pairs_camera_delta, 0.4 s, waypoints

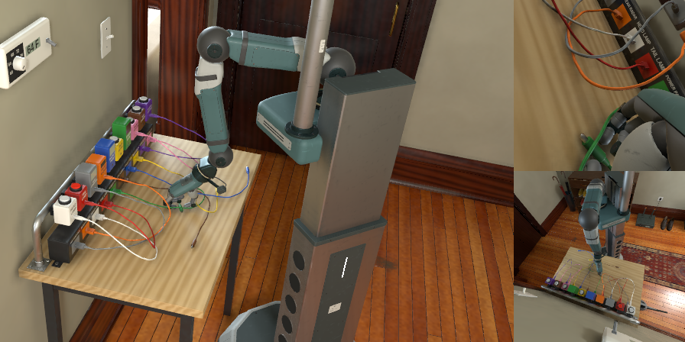R -246 120 1987, -16 72 68, -96 7 -29, 11, tips 18 28 107, 18 66 108, 6 43 75. Base. Camera 1216, 11 -83 -55

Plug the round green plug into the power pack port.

position x=+0 y=+0 z=+0 rotation rx=-0.2 ry=+0.6 rz=+0.5 grip=-8 thumb thumb_x=+0 thumb_y=+5 thumb_z=+0 index index_x=+1 index_y=-7 index_z=+0 middle middle_x=+0 middle_y=+0 middle_z=+0
